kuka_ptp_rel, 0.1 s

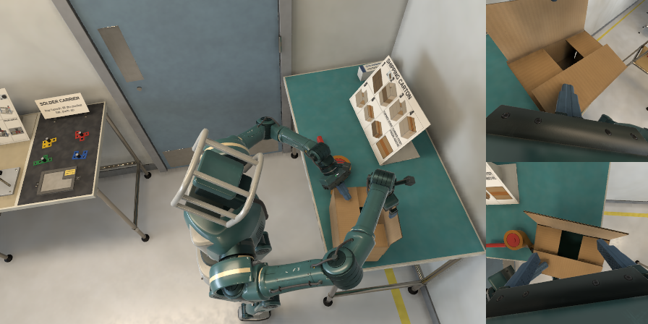R joints 118 10 -113 72 -66 71 41, 563 -9 317, 24 10 -97, 27 -96 -4, 110. L joints 46 44 -47 117 -113 62 -2, 482 74 210, 40 -64 -66, -85 -53 0, 0. Torso joints 447. Base. Camera 144 -478 1468, -3 53 -85, 99 -13 -11

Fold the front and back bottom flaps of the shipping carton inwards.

R: PTP_REL {A1 -1.14, A2 1.43, A3 0.54, A4 0.68, A5 -1.53, A6 -2.43, A7 -5.02}
